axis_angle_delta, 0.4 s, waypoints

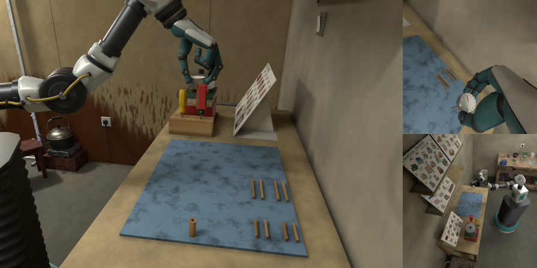R 675 -303 357, 0 0 -100, 98 -21 0, 30, tips 15 24 125, 24 68 126, 6 68 125, -11 43 56, -22 42 50. Base. Camera 443 -940 505, 33 86 -40, 94 -34 3

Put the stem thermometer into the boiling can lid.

position: 0.4 1.0 0.7; rotation: -0.12 -0.08 -0.99 2.5; gripper: 1.5; thumb: 0.1 1.2 -0.2; index: -0.1 -0.7 -0.1; middle: 0.0 -0.4 -0.1; ring: 0.0 0.0 0.0; little: 0.1 0.0 0.1
base: 0.0 0.0 0.0
